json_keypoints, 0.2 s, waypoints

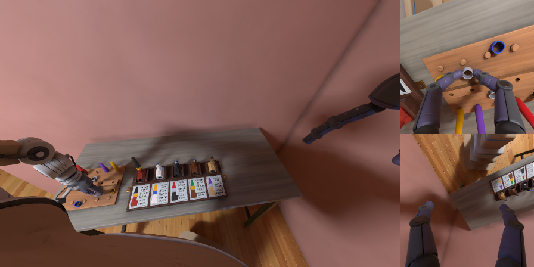R 345 -192 448, 0 0 -100, 0 100 0, 126, tips 0 -74 146, 0 74 147. L 147 554 35, 0 0 -100, -23 97 0, 17, tips 0 18 146, 0 -16 146. Base. Head 20 45. Camera 91 31 651, 66 24 -71, 34 -94 0
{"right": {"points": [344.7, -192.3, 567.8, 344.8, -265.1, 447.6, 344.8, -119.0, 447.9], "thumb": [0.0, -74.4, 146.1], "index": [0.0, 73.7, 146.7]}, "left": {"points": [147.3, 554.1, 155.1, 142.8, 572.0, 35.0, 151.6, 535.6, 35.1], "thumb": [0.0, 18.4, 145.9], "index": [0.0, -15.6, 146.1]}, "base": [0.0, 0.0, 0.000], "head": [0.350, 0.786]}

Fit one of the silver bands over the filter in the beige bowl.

{"right": {"points": [344.3, -193.1, 567.9, 344.4, -265.7, 447.6, 344.3, -119.6, 448.1], "index": [0.0, 73.6, 146.8]}, "left": {"points": [151.5, 548.2, 170.2, 148.8, 558.7, 50.2, 154.0, 537.0, 50.3], "thumb": [0.0, 11.9, 143.5], "index": [0.0, -7.7, 143.1]}, "base": [0.1, 0.0, 0.000]}
